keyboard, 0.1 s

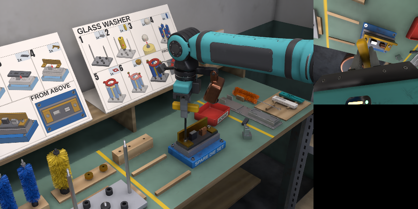R 70 565 926, 0 100 0, 33 0 94, 19. Camera 749, -2 50 87, 100 4 0

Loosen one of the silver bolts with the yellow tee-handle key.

> q11 x19
